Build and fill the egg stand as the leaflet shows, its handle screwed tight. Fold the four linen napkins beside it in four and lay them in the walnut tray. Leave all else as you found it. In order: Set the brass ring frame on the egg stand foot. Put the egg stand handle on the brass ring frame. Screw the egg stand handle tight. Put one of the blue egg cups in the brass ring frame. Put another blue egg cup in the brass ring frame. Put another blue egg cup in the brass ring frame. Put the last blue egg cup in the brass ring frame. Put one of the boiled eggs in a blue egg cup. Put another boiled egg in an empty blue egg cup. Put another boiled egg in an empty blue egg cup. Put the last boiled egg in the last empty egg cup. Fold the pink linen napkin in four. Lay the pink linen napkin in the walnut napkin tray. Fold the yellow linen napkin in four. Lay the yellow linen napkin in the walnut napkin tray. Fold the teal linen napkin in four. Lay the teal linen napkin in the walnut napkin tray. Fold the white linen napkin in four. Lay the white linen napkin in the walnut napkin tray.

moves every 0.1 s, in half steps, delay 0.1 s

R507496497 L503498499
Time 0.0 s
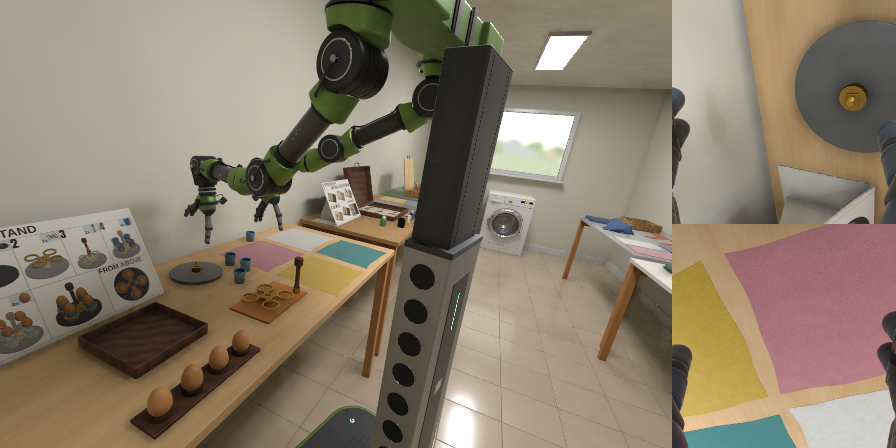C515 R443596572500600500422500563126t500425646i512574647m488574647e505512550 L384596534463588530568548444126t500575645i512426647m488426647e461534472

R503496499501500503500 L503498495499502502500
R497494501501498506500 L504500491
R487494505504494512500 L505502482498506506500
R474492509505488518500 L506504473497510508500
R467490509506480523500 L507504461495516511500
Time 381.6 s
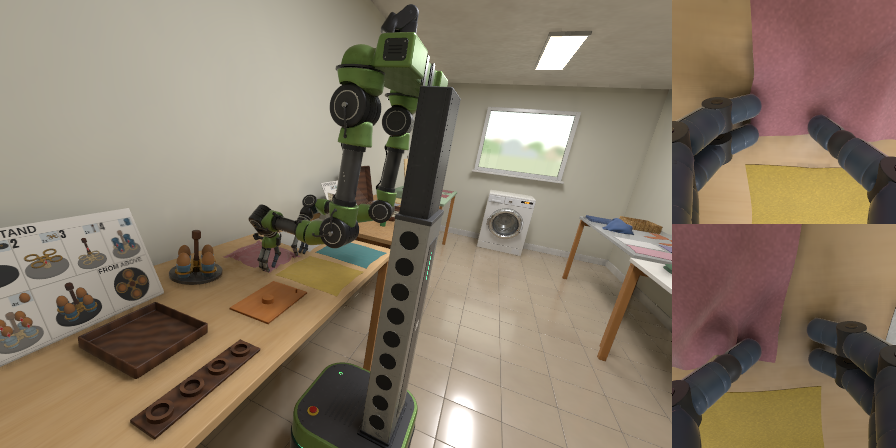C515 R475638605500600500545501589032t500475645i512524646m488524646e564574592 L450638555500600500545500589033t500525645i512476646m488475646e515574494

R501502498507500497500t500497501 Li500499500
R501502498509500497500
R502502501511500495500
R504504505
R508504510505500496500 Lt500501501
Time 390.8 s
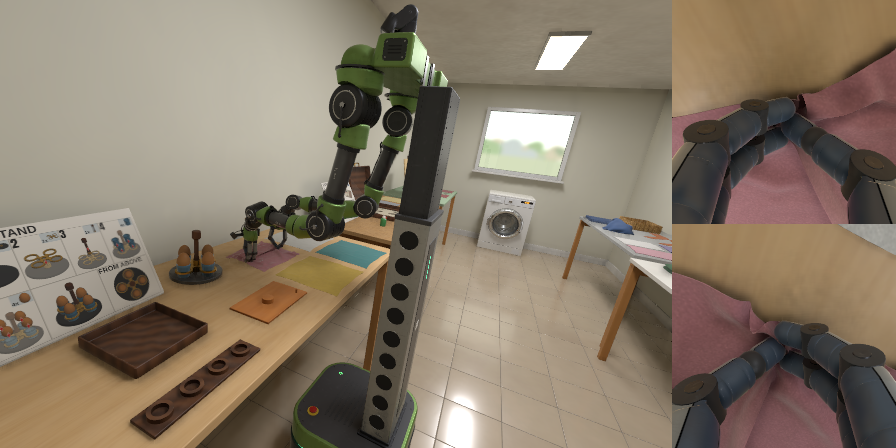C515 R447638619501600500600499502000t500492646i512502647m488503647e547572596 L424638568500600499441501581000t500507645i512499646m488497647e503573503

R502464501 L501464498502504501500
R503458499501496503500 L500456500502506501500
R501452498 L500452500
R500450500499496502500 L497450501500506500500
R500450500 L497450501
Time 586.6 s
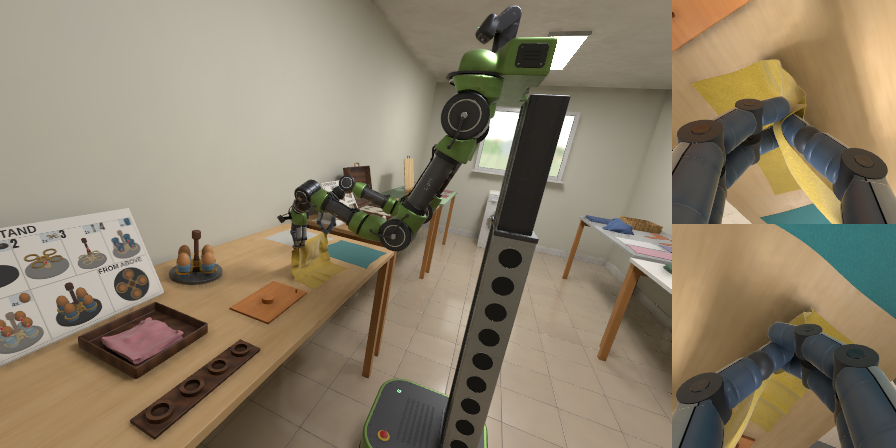C515 R504607598497600494598504517000t500498644i512498646m488502648e604568580 L477606541503600506447497585000t500503646i512495647m488494647e561568485

R522508486504500508500 L489518505501500503500
R531502482504500508500 L502514497503500507500
R534500482503500507500 L518506488503500509500
R534500482503500507500 L528502483503500509500
R532502481504500508500 L532500481503500509500
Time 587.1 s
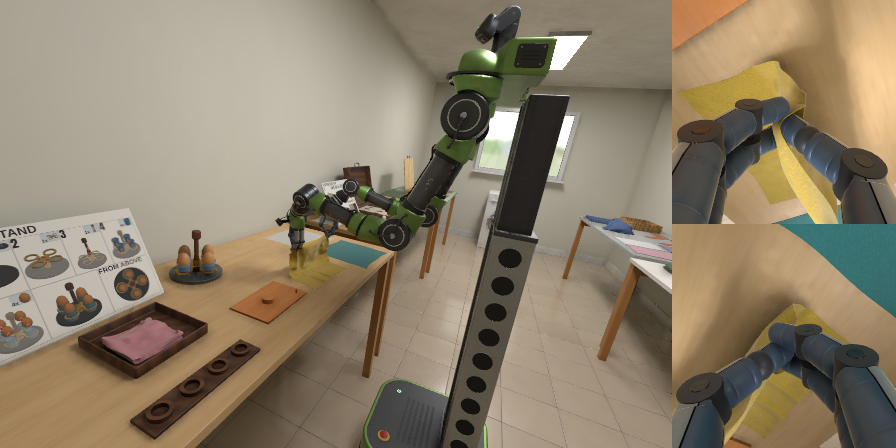C515 R507609596493600496598508517000t500498644i512498646m488502648e611570578 L475610542501600507448494585000t500503646i512495647m488494647e561568485

R529504481508498510500 L532502481503500509500
R529508481508498510500 L531506480504502512500
R529512481508498513500 L531510480503502514500
R529514481508498513500 L529512481503502517500
R529516481508498513500 L529514481504502515500
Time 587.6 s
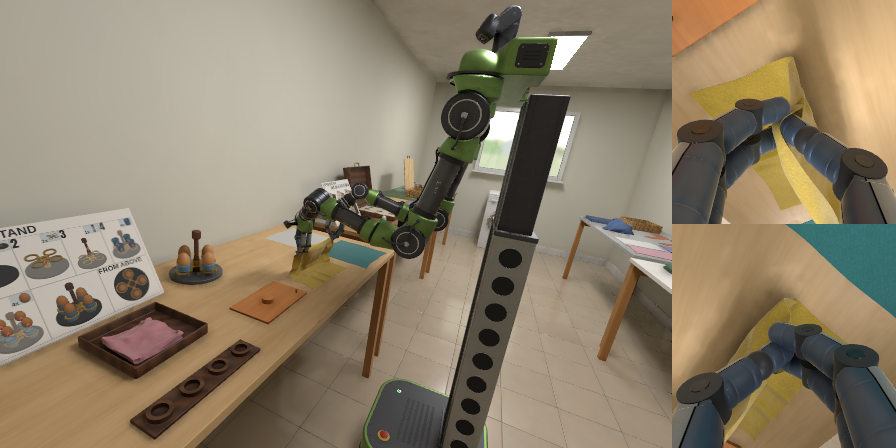C515 R513610592486599501597513518000t500498644i512498646m488502648e621573575 L482611538493599509449488585000t500503646i512495647m488494647e572572480

R528518483507498512500 L528516483504504515500
R528520483507498512500 L527518482503504514500
R526520483508496510500 L526520483503502514500
R526520483508496510500 L524520482503502514500
R524520485507498512500 L526520483504502515500
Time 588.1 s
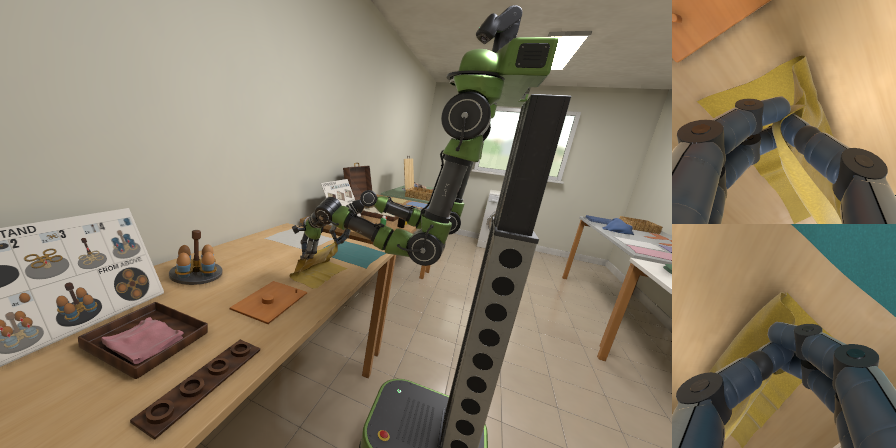C515 R518614588478597506596521521000t500498644i512498646m488502648e632574572 L487614534482598512452481586000t500503646i512495647m488494647e582574474

R526522483507498512500 L526522483504504515500
R526522483508498513500 L526522483504504515500
R524524485509496511500 L523522484504502512500
R523526487508498510500 L523524484504502512500
R523526487506498509500 L522524486502502511500
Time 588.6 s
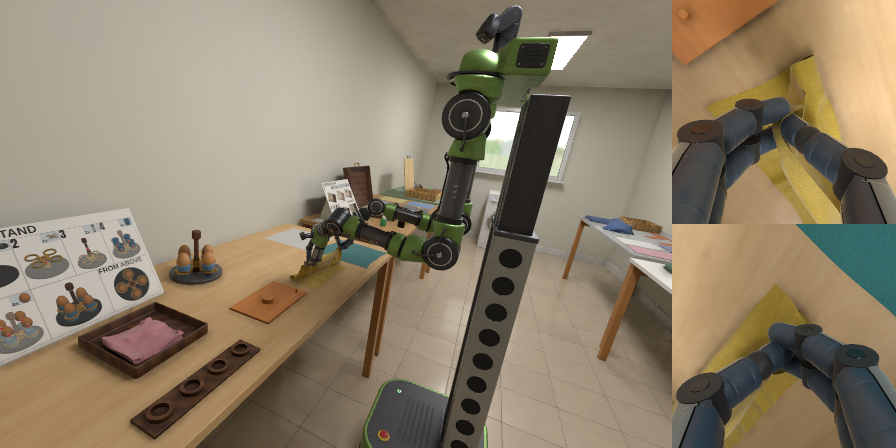C515 R523619585470595511593527524000t500498644i512498646m488502648e642574570 L492619531473595516457473586000t500502646i512495646m488494647e592574470

R521526487506498509500 L520526485501502513500
R522526488508496510500 L519526486501502513500
R521526487508496510500 L521526487502502511500
R521528487508496510500 L521526487504504512500
R519528489507498512500 L519526486503504514500
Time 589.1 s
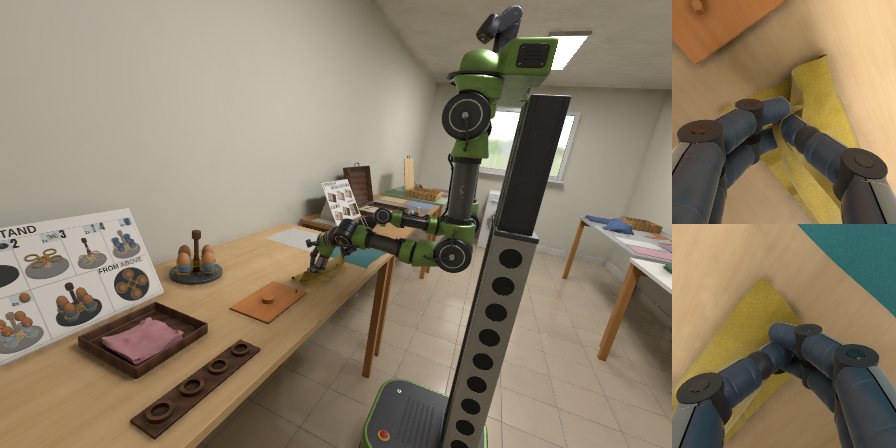C515 R527625582463592515591532528000t500498644i512498646m488502648e649573570 L495625528465592518460468586000t500502646i512496646m488494647e600573466

R519530489507498512500 L518528488503504514500
R517530490508498513500 L517530490503504514500
R517528490509496511500 L517528490503504514500
R516526491510496509500 L514526490503502514500
R513520492509496508500 L511522491501502513500
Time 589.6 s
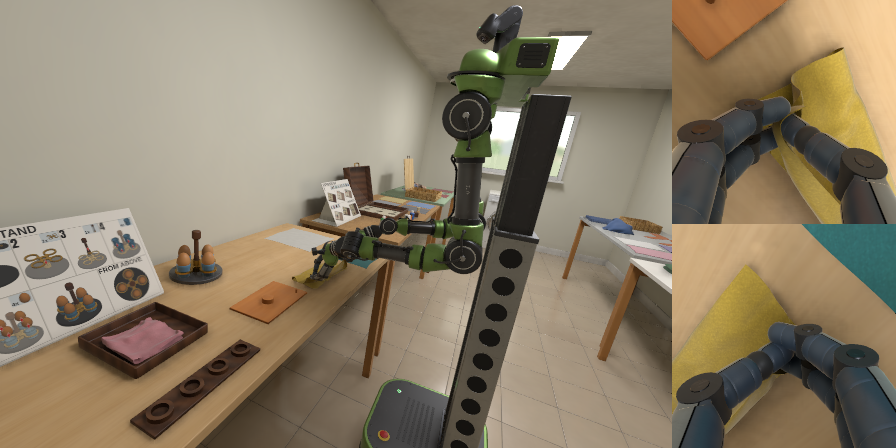C515 R530631580456587519587537532000t500498644i512498646m488502648e655572570 L499631526457588521466463586000t500502646i512496646m488494647e606572464

R511518495507498507500 L509518494501502510500
R507512497504498505500t500520488 L506512494500502507500
R506508499502498504500 L505508496501502506500
hold
R503502499
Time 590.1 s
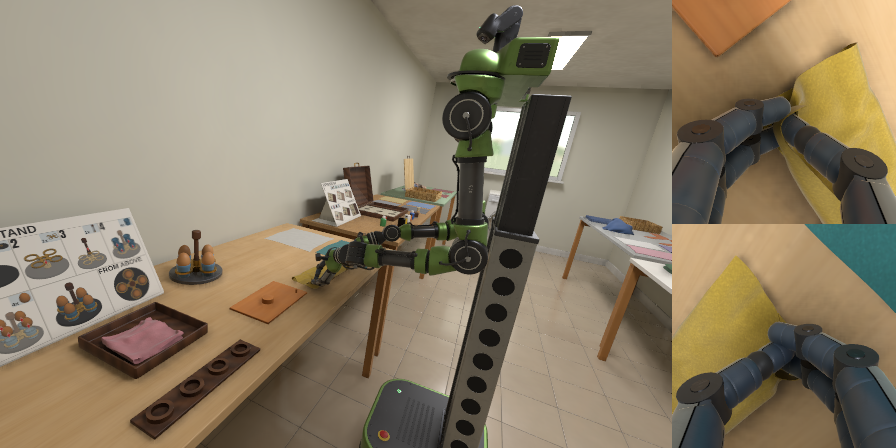C515 R532634579451584522585540535000t500498643i512498646m488502648e657572570 L500634525451584522470460587000t500502646i512496646m488494647e608572462

hold
hold
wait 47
R504498501t500518490i500485492m500481489 L502500497t500478486i500518491m500519490
R507498500t500506495i500497496m500493494 L506500494t500491492i500507495m500508494
R512498501t500489501i500512500m500511499 L508498491t500509498i500492499m500493498
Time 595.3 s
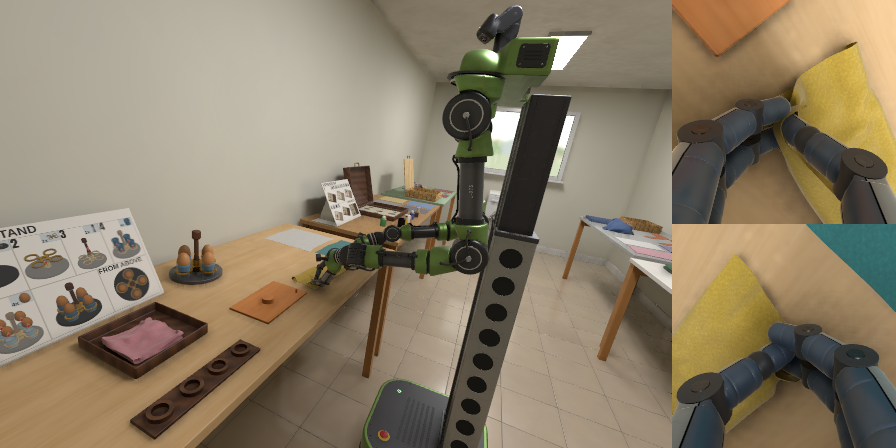C515 R532635579451584522584540536000t500499643i512498646m488502648e657572570 L500635524451584523471459587000t500502646i512496646m488494647e609572462

R516498501t500483502i500517501m500519500 L509496490t500517500i500487500m500487499
R518498502t500479503i500514501m500518500 L509496487t500519502i500483502m500485501
R518496502t500485502i500514502 L509496487i500488501
R516494501t500494501m500504500 L511492488t500505501i500494501m500495501
R514490500i500506500 L509490490t500502500i500498500m500498500
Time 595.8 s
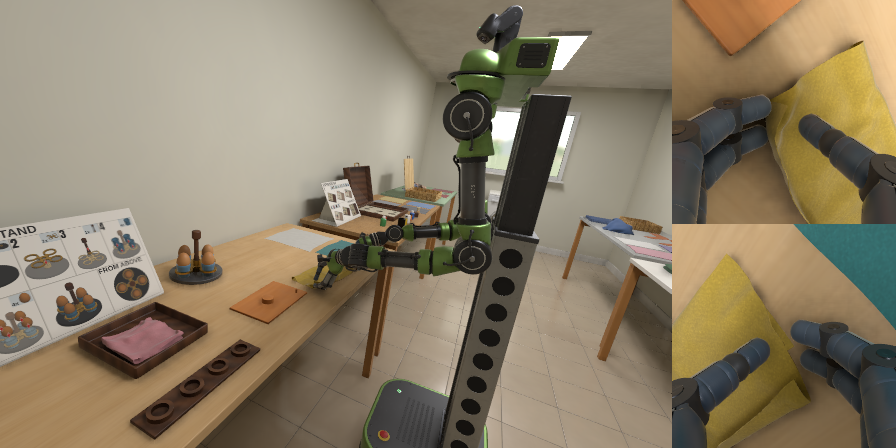C515 R535635579451584522584540536020t500479645i512515646m488519647e660571570 L502634522451584523471459587023t500521646i512481647m488481646e611571462

R512486501i500503500 L508484491498502499500
R509482501501496498500t500497500i500505500m500503500 L503478492497504498500t500504500i500496500m500496500
R507472504502492494500i500504500 L502464494492510494500m500496500
R504462505502488487500 L499454494485516490500i500496500m500496500
R502456504502484482500t500496500i500504500m500505500 L494452501481522485500t500504500i500496500m500496500
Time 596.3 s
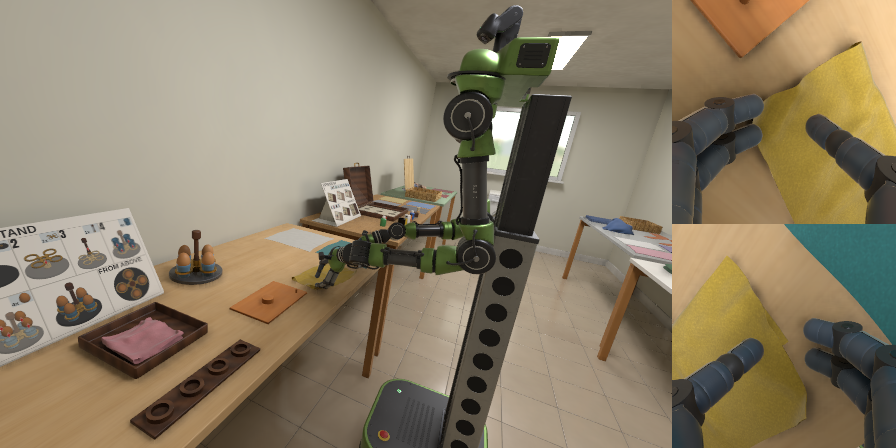C515 R537631580451585522584539537029t500476646i512523647m488522647e663570570 L503631520452585522472461588031t500525646i512477647m488477647e613571462

R498458499505480479500m500504500 L490460508481524482500m500496500
R494464491505476479500t500495500i500505500m500505500 L482470519480526479500t500504500i500496500m500496500
R488472482505474479500t500497500 L473474533480528479500t500503500m500497500
R479478474503472478500t500496500i500504500m500504500 L467478545480528479500t500503500i500497500m500497500
R475482466503472478500t500497500i500503500 L464480553480528479500t500503500i500496500m500497500
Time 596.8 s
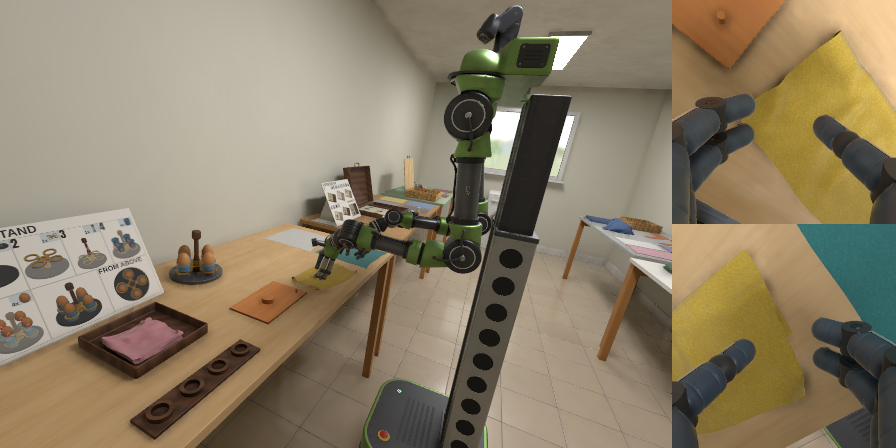C515 R536624579460590518582526550040t500471646i512528647m488528647e658571569 L501623523466593517485477596041t500530646i512472647m488472647e603573466

R471484461502472479500t500496500i500504500m500504500 L466484557481528478500t500503500m500497500
R473488458503472481500 L468486558481528478500t500503500i500497500m500497500
R474492453503474481500 L475490558483528479500
R475494452503478481500 L481492557483530482500
R473498451502482482500 L488496557486532481500
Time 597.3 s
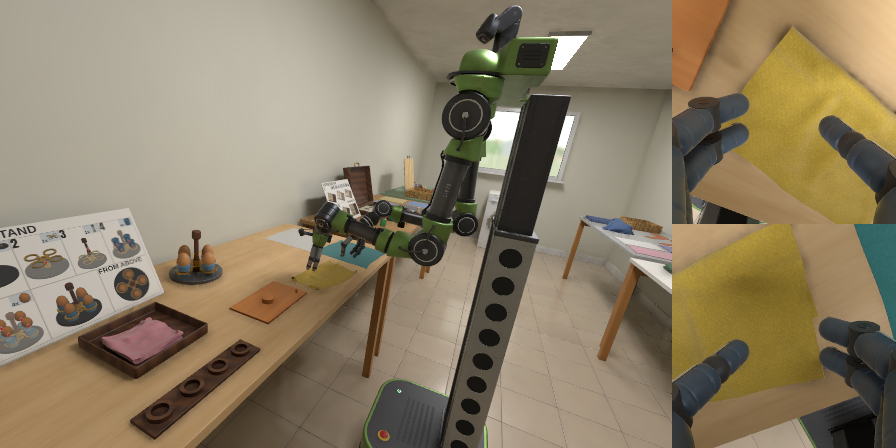C515 R531621571472595513573513567048t500467646i512532647m488532647e646573571 L494620535484598508503492600049t500533646i512468647m488468647e580573475

R473500448501484484500 L491498559486534481500
R473502448500486486500 L496502563488534482500
R474502446500486486500 L500504565488534482500
R474504449500486486500 L504506565488534482500
R475506447502486487500 L506508567488534482500
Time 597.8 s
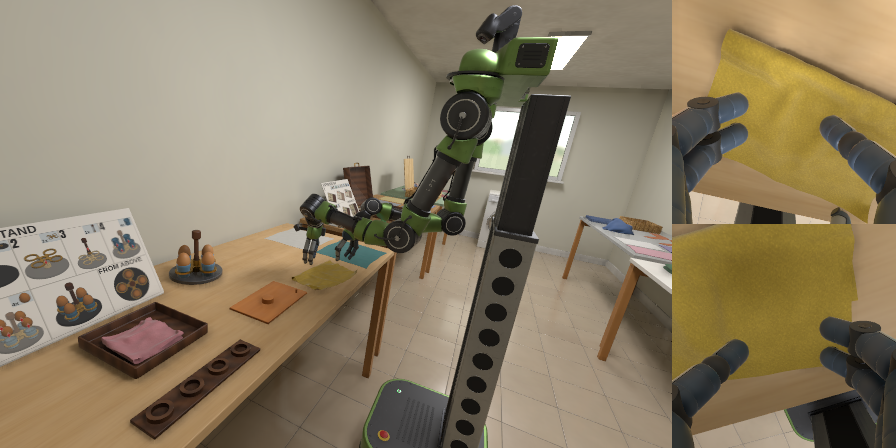C515 R525621560482598511566503575049t500466646i512532647m488533647e633574571 L492621547498600500526501596049t500534646i512468647m488467647e563569486

R476508450501488488500 L510510564490532483500
R478510454499490490500 L512512561491528484500
R485508466500492493500 L512510547493522488500
R491506477 L511506534496516492500
R497500486499498497500 L508502517
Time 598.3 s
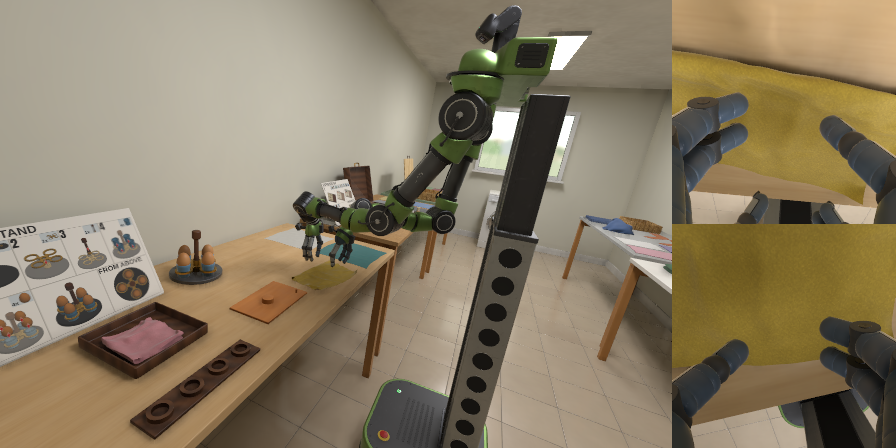C515 R519623550489599511559497581049t500466646i512532647m488533647e622573569 L494623560509599491547504588049t500534646i512468647m488467647e551561499

R500500493
hold
L503498499500500500500
hold
hold
hold
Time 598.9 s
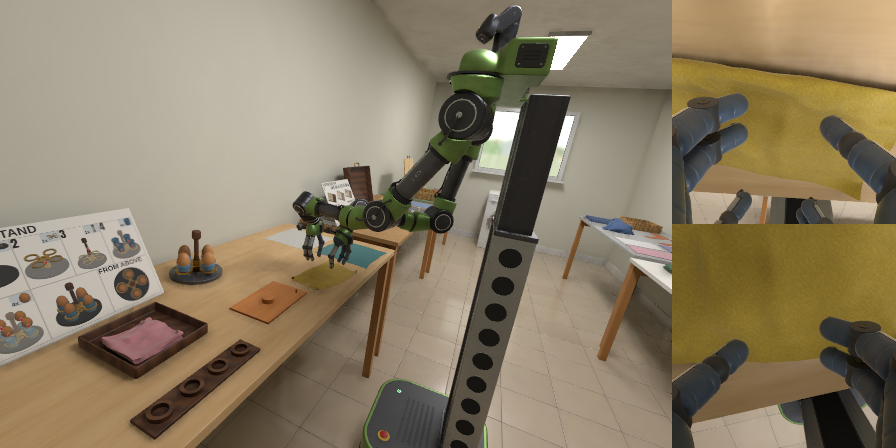C515 R519624549491599511558497581049t500466646i512532647m488533647e620573569 L495624562510599490551504586049t500534646i512468647m488467647e549559501

R503498502500498500500 L499498494
R508498506500496500500 L496500485
R515498510500494500500 L493500471
R520500516502492501500 L492500458
R526500522502488501500 L492498447
R531502526500484500500 L493498442
